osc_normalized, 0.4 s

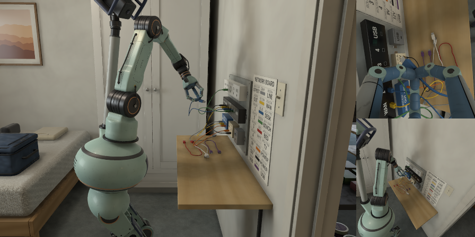R 409 160 1101, 32 -49 -81, -41 70 -59, 0, tips 0 -8 131, 8 2 133, -7 2 133. Base. Camera -144 -1226 1344, 29 93 -23, 96 -30 1

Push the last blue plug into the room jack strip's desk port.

[0.409, 0.107, 0.204, -0.118, -0.036, 0.778, 0.95, 0.000, 0.007, 0.001, 0.000, 0.000, 0.000, 0.000, 0.000, 0.000, 0.000, 0.000, 0.000]
